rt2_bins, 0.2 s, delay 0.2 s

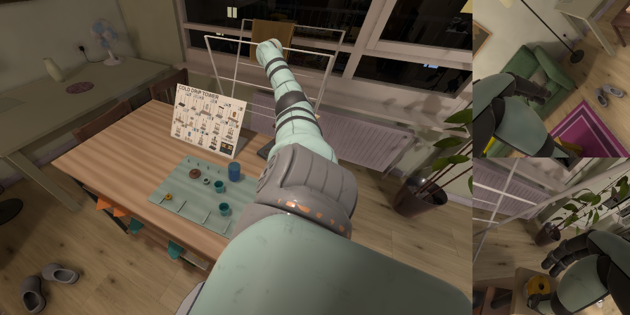R 193 -839 297, 0 0 -100, -74 -68 0, 31, tips 12 17 105, 20 61 105, 5 61 105. L 461 317 527, 0 0 -100, -100 0 0, 81, tips 13 10 103, 18 -89 104, 3 -90 105. Base. Head -63 46. Camera 31 -74 699, 31 -62 -72, -89 -46 0

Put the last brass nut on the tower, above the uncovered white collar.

0 128 128 138 128 128 128 156 128 128 128 128 128 128 128 128 128 128 128 128 128 128 128 0 128 128 128 128 128 128 128 128 128 128 128 128 128 128
